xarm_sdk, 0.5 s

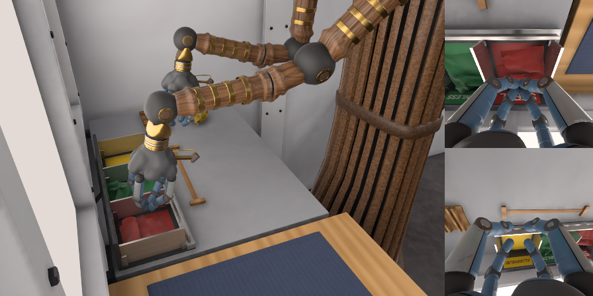R 571 -326 143, 24 10 -97, 75 61 25, 40, tips 0 -30 179, 30 0 179, 0 30 179, -30 0 179. L 807 25 116, 24 -3 -97, -58 79 -17, 6, tips 0 13 178, 12 0 177, 0 -12 177, -13 0 177. Base. Camera 992 818 794, -39 -74 -54, -88 48 -2
right.set_servo_cartesian([571.4, -326.2, 143.4, 165.4, 4.0, 127.9])
right.set_gripper_position(175)
right.move_thumb(0.0, -29.9, 178.8)
right.move_index(29.6, -0.1, 179.2)
right.move_middle(-0.2, 30.0, 178.6)
right.move_ring(-29.7, -0.1, 178.7)
left.set_servo_cartesian([807.3, 24.9, 116.1, -170.0, 9.7, -142.0])
left.set_gripper_position(25)
left.move_thumb(0.0, 13.4, 177.6)
left.move_index(12.0, 0.4, 177.0)
left.move_middle(-0.1, -11.8, 176.9)
left.move_ring(-12.8, 0.2, 176.9)
base.move(0.0, 0.0, 0.0)

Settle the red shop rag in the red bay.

right.set_servo_cartesian([488.3, -366.5, 138.0, 172.1, 6.8, 126.7])
right.set_gripper_position(176)
right.move_thumb(0.0, -30.0, 178.8)
right.move_index(30.2, -0.1, 178.3)
right.move_middle(-0.2, 29.7, 178.4)
right.move_ring(-29.8, -0.1, 178.6)
left.set_servo_cartesian([807.3, 24.7, 115.4, -170.1, 9.8, -142.0])
left.set_gripper_position(40)
left.move_thumb(0.0, 14.1, 177.9)
left.move_index(15.0, 0.4, 179.0)
left.move_middle(-0.1, -14.9, 178.9)
left.move_ring(-14.7, 0.2, 179.0)
